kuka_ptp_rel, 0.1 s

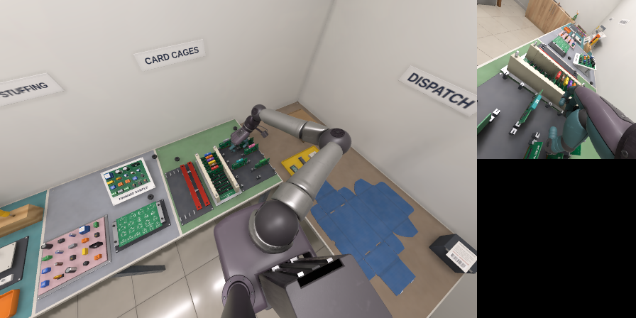R joints 62 86 77 87 -47 70 -86, 509 -58 110, 1 1 -100, -15 99 1, 30, tips 16 16 107, 16 77 107, 6 44 74, -10 39 65, -21 40 59. Torso joints 809. Base. Camera 9 128 826, 52 -19 -84, -34 -94 0

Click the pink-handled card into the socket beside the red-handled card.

PTP_REL {A1 -0.06, A2 0.39, A3 -0.26, A4 -3.73, A5 0.39, A6 2.28, A7 -2.83}
GRIP(30.0)
